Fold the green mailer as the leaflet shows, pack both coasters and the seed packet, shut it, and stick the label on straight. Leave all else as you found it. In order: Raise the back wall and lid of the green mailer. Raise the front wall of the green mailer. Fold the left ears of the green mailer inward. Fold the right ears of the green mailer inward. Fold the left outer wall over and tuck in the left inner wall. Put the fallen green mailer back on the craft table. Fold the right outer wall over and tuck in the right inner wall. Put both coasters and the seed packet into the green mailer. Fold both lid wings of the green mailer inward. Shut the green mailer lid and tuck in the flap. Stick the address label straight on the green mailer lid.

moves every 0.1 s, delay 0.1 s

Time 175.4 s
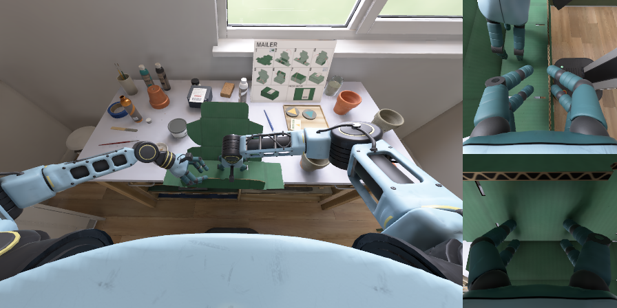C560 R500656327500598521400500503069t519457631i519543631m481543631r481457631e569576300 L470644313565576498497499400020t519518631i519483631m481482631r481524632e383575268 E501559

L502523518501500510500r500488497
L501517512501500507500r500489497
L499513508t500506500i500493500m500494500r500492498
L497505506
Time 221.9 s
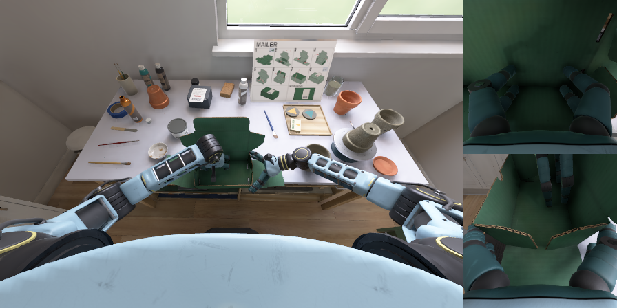C560 R518653318413550499499499600112t518414619i519589617m481585621r481416621e606590265 L481656327499598522400500497070t518543631i519457631m481457631r481543631e419605273 E501559

Ri500495504m500498501r500502501
R500500500t500503502i500497502
L500508498t500502501i500491500m500498500r500502500
Rt500503502m500498501r500502501 L500495499t500503501
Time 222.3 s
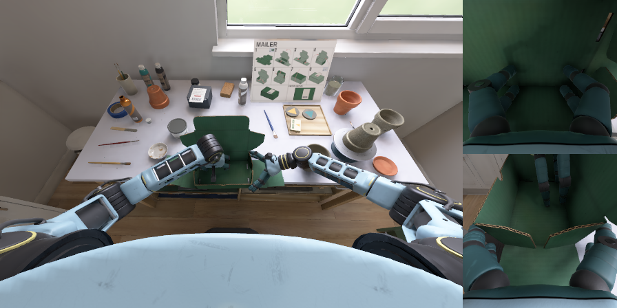C560 R518653319413550499499499600112t518415620i519586620m481583622r481418622e606590265 L481656327499598522400499497070t519543631i519457631m481457631r481543631e419605273 E501559

Ri500497502 L499478499501501500500t500500501i500497501m500501500r500499500
Rm500498501r500502501 L496456492t500493499i500513500m500511500r500489500
Rt500502501 L492442481500501499500t500482497i500530497m500525497r500475497
R499499498500500500500t500505502i500496502m500496501r500504501 L487445469498501495500t500499499i500502499m500502500r500499500
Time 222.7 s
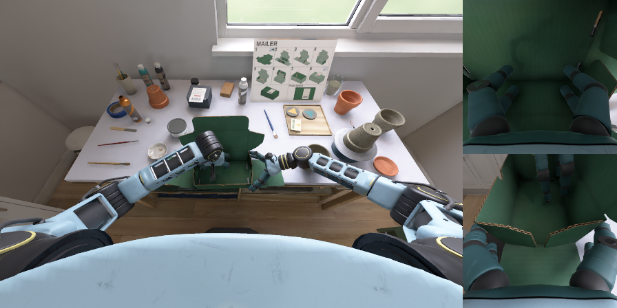C560 R518653318413550499499500600112t518417621i519585620m481581623r481420623e606590263 L481646324499597522400499498066t519540631i519458632m481461631r481539631e416604272 E501559

Rm500497501 L482455460495501489500t500504500i500496500
Rt500506503i500493503m500495502r500506502 L476473450492502482500
Rt500506504i500491504m500494503r500506503 L471488443489504476500i500496500
L462500443491505473500
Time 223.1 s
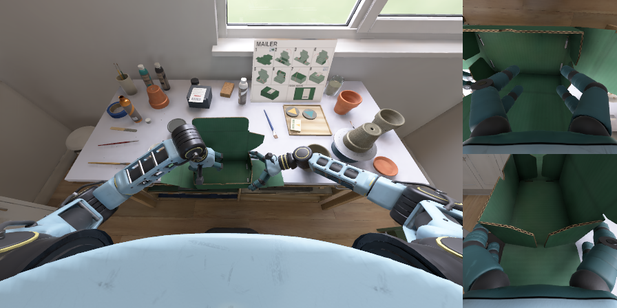C560 R518653318413550499499500600112t518421623i519582621m481577624r481425625e606590264 L474632310515597517401515500064t519540631i519460631m481461631r481539631e401601260 E501559

Rt500506503i500492504m500494503r500506503 L456504449495504473500
Rt500508504i500490505m500492503r500507503 L462504464499503480500e437426443
Rt500509504i500489505m500492503r500508503 L473502478501502487500
Rt500510505i500486507m500490504r500510504 L480503488502502492500
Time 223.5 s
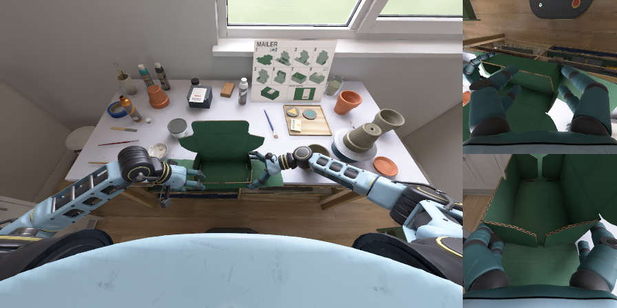C560 R519653318413550499499500600112t518425625i519578623m481570628r481432628e606590265 L462633294543590510410543502065t519540631i519459631m481460631r481541631e378579239 E501559

Rt500510505i500487507r500507503 L482503491502501493500e478430506
Rt500507504i500492505m500498502r500501502 L490502492502503492500e488462495
Rt500505503i500495503m500503500r500497500 L488502491502502493500e507513459
Rt500504502i500495502m500505498r500496499 L482503491502501494500e518538436
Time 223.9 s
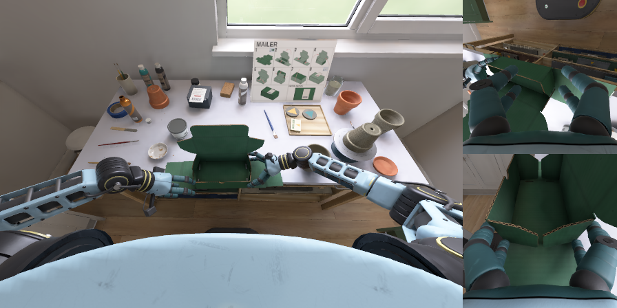C560 R518653318413550499499500600112t519427627i519575626m481563631r481438631e606590264 L457634291552584511415552506065t519540631i519459631m481460631r481541631e373566234 E501559

R500501499i500496502m500505498r500495498 L471511489509499498500e529535421
Rm500505498r500495498 L462522489520498503500e544526411
Rt499503502 L455531489529496508500e561519405
Ri500496502m500503499r500497499 L453535490533493511500e571512414
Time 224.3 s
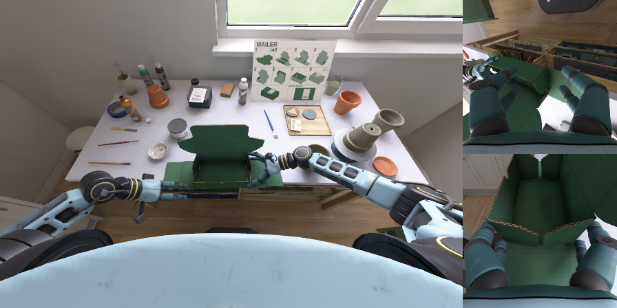C560 R519653318413550499498500600112t519427627i519576625m481569629r481432630e606590264 L446639289555580525416553514065t519540631i519459631m481460631r481541631e388577203 E501559

L457535493532487512500e580513431
Rt500503501 L465532499529479511500e589519449
Ri500497502m500501499r500499499 L472530504526474509500e583521467
L478528507525472507500e564518484
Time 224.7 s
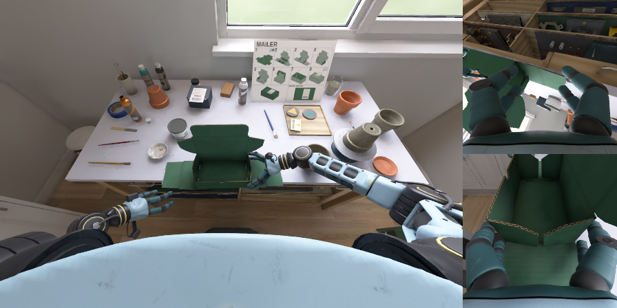C560 R519653319413550499498500600112t519427627i519576625m481571628r481430629e606590265 L431650289537569562408536515065t519540631i519459631m481460631r481541631e416583183 E501559

Rt500502501 L483522506519477505500e541513494
Rm500501500r500499500 L490513502510486503500e522507498
Le510504500
hold
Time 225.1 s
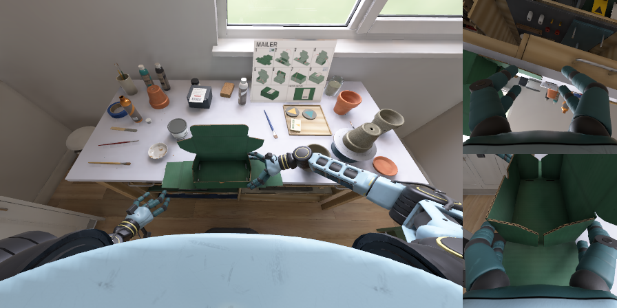C560 R518653319413550499499500600112t519427627i519576625m481572627r481429628e606590265 L424657291516556581404529499065t519540631i519459631m481460631r481541631e426586182 E501559

L501500501500499500500
hold
hold
hold
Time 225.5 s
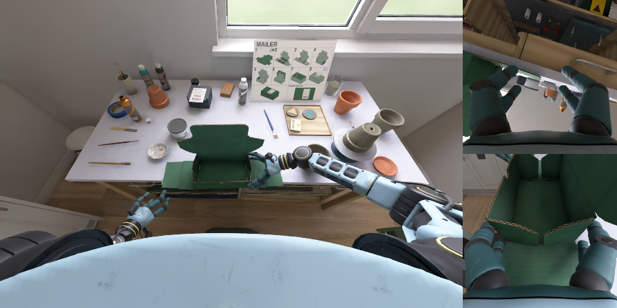C560 R519653319413550499499500600112t519427627i519576625m481572628r481429628e606590265 L424657291515556582404529498065t519540631i519459631m481460631r481541631e426586182 E501559

hold
hold
L500500499
hold
L499500499
L499500499
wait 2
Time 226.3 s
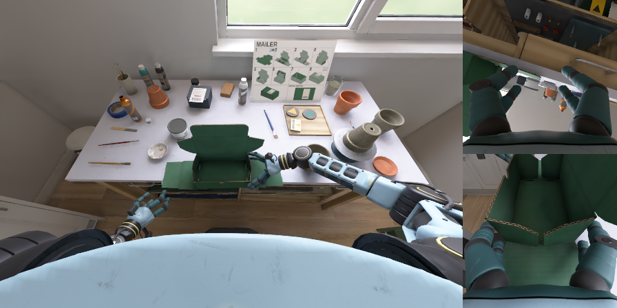C560 R519653319413550499499500600112t519427627i519576625m481572628r481429628e606590265 L424657291515556582404529498065t519540631i519459631m481460631r481541631e426586182 E501559

L500501500
R498501500t500501501i500498501 L499503500501500503500
R497501500500500499500t500499500i500501500 L498506501502499506500
R497501501t500498498i500503498m500503498r500497498 L497508501503499508500e507505502
R497501501500499499500t500501500i500500499m500501500r500499500 L497508502504499508500e511507503
